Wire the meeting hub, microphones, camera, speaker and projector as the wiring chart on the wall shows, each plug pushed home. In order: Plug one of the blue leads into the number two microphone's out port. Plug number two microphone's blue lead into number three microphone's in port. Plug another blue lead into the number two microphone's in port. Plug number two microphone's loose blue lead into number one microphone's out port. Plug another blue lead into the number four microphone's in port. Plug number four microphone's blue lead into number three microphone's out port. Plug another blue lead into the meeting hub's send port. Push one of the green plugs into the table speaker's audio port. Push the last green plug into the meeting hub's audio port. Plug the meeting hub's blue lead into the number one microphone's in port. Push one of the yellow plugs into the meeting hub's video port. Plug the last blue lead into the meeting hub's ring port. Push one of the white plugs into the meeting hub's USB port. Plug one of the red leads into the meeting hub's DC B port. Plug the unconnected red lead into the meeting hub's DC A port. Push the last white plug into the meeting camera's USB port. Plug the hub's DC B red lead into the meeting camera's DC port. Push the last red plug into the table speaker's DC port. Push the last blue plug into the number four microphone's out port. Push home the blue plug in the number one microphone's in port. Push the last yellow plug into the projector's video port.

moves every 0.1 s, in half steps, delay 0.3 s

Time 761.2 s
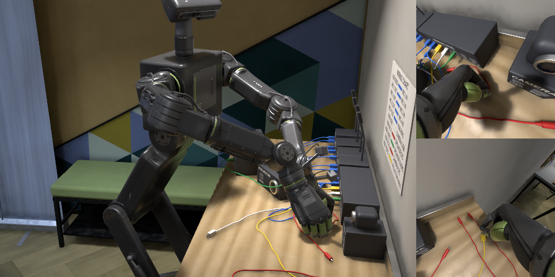C520 R573663514530594519534508406000t510546623i521548623m507544568r490541561l478540555e477588528 L590698576502593464428477435000t515457625i517448626m506455562r490457556l478458551e563624650

L465498485501506498500e475514483
L463498484501508498500t502486495i503515494
L464498487501508498500t501485495i502516494
L464498487501506498500t501484494i501518493
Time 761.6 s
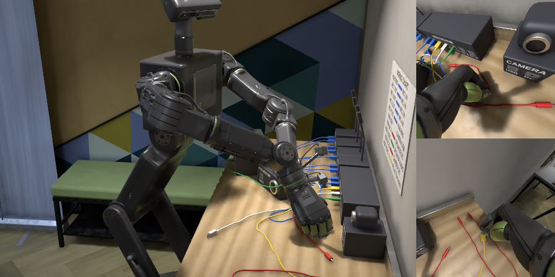C520 R573663514530594519534508406000t510546623i521548623m507544568r490541561l478540555e477588528 L583698573501594465424478438000t514457625i516448626m506455562r490457556l478458551e559626647

L462498489498506499500t500488496i499513495
L461498490498506499500t500487496
L463498494500506500500
L463498494500506500500
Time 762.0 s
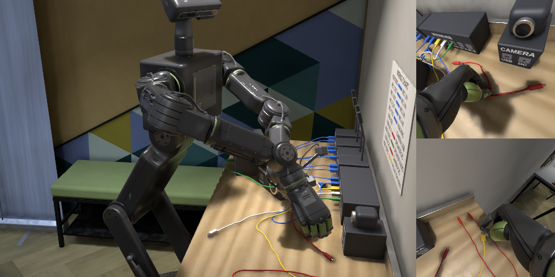C520 R573663514530594519534508406000t510546623i521548623m507544568r490541561l478540555e477588528 L575698569501594466421480442000t516458625i522449626m506455562r490457556l478458551e555627644

L461498493500506500500
L464498493500506500500i501514495
L477498496t503487495
Lt503486495i501515494
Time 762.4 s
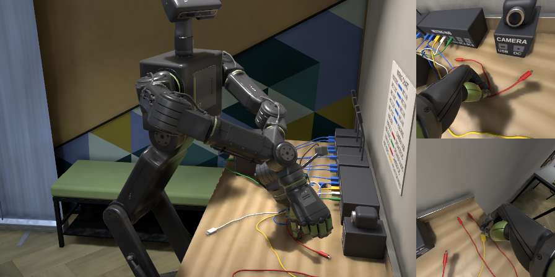C520 R573663514530594519534508406000t510546623i521548623m507544568r490541561l478540555e478588528 L567698567500594466418480446000t513457625i518448626m506455562r490457556l478458551e553627643

hold
Lt502487496i500512495
Lt502486496i500513495
hold
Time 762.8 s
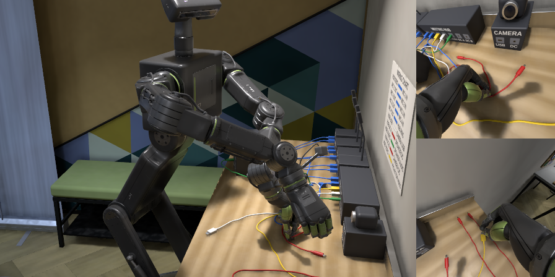C520 R573663514530594519534508406000t510546623i521548623m507544568r490541561l478540555e478588528 L562698565499594466417480448000t514458625i519449626m506455562r490457556l478458551e551628642

Li500514495
hold
hold
hold
